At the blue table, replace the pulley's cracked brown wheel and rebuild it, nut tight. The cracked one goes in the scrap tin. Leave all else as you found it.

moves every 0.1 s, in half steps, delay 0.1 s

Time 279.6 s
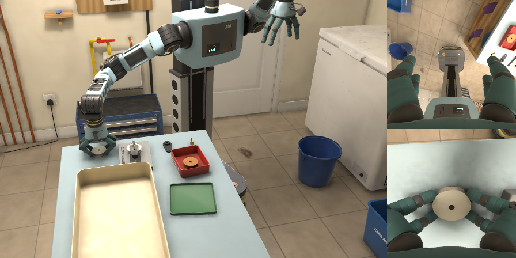C531 R409717556500600500598500521040t519472613i519528613m481528613r481472613e414659632 L581611592500600500418500443112t519566631i519434631m481434631r481566631e589576665

hold
Rm500488495r500513494
Ri500488495
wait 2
R501496502
R501490502
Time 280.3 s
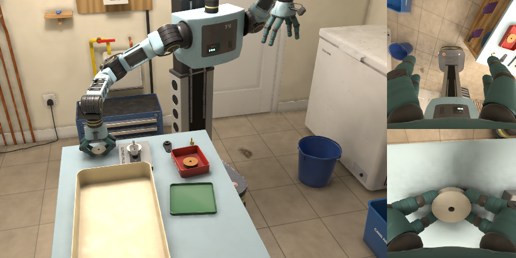C531 R408717556500600500598500521034t519475612i519526612m481525612r481474612e414659632 L581611592500600500418500443112t519566631i519434631m481434631r481566631e589576665

R501476502
R501456502
R504432502
R508412502
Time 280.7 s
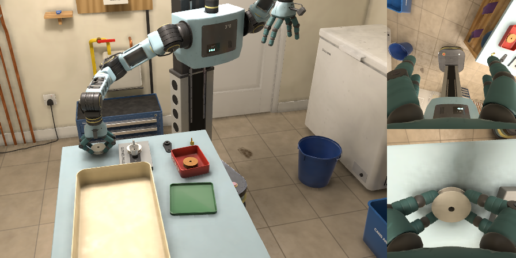C531 R409713556500600500598500521034t519475612i519526612m481525612r481474612e414659633 L581611592500600500418500443112t519566631i519434631m481434631r481566631e589576665

R529402500
R553404496
R584424493
R608448489
